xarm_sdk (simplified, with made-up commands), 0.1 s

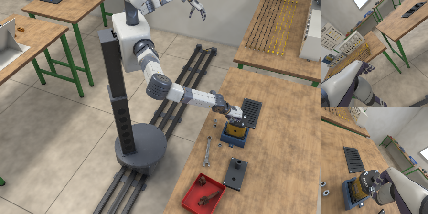R 432 -598 179, 7 0 -100, 100 -1 7, 3, tips 14 35 124, 16 61 125, 7 45 63, -10 43 56, -22 42 51. L 645 425 217, 0 0 -100, -76 65 0, 96, tips 15 10 123, 21 -103 125, 4 -104 126, -13 -104 122, -29 -103 103. Base. Camera -217 -1457 1372, 19 66 -73, 95 -30 -3
right.set_servo_cartesian([431.5, -597.8, 178.6, 175.8, 0.1, 89.1])
right.set_gripper_position(23)
right.move_thumb(14.3, 35.4, 124.0)
right.move_index(15.5, 60.7, 125.0)
right.move_middle(6.8, 45.4, 63.1)
right.move_ring(-9.8, 42.6, 55.5)
right.move_little(-21.9, 41.7, 50.8)
left.set_servo_cartesian([645.4, 425.4, 216.9, -179.8, 0.2, -130.7])
left.set_gripper_position(850)
left.move_thumb(14.9, 9.8, 123.4)
left.move_index(20.8, -103.3, 124.9)
left.move_middle(3.9, -104.4, 125.7)
left.move_ring(-12.6, -103.7, 122.1)
left.move_little(-28.5, -102.6, 103.3)
base.move(0.0, 0.0, 0.0)

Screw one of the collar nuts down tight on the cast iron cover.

right.set_servo_cartesian([431.1, -599.5, 178.6, 175.8, 0.1, 80.6])
right.set_gripper_position(0)
right.move_thumb(19.4, 65.8, 110.6)
right.move_index(21.4, 31.8, 110.6)
right.move_middle(6.8, 45.1, 63.3)
right.move_ring(-9.9, 42.1, 56.0)
right.move_little(-21.6, 41.7, 50.8)
left.set_servo_cartesian([645.5, 424.8, 217.0, -179.8, 0.2, -130.7])
left.move_thumb(14.9, 9.9, 123.4)
left.move_index(20.7, -103.3, 124.9)
left.move_middle(3.9, -104.5, 125.6)
left.move_ring(-12.5, -103.8, 122.1)
left.move_little(-28.4, -102.7, 103.3)
base.move(0.0, -0.1, 0.0)
